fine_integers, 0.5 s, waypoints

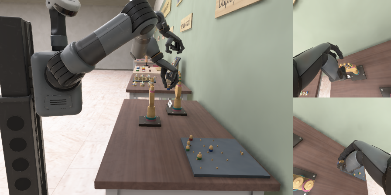R 548 -6 974, 0 1 -100, 91 -42 0, 8, tips 17 33 124, 24 57 125, 6 59 125, -13 42 57. L 658 196 1123, 0 0 -100, -100 -3 0, 14, tips 17 -25 107, 26 -68 110, 6 -44 75, -13 -40 67. Base. Camera 130 -974 1156, 29 93 -23, 96 -29 3
54807,-639,97418,-26388,-16944,-135,777,1667,3343,12360,2434,5659,12495,560,5880,12463,-1347,4193,5688,65812,19593,112287,22567,-21853,-4,1424,1714,-2501,10734,2585,-6781,10951,560,-4369,7468,-1312,-4039,6660,0,0,0

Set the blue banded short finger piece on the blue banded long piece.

50043,8753,100081,-27153,-15582,-16,0,1763,4242,12097,2430,5184,12357,560,5525,12335,-1326,4120,5737,65802,19584,112296,22568,-21857,5,1412,1723,-2503,10735,2557,-6733,10946,560,-4358,7458,-1328,-4069,6616,1,0,0
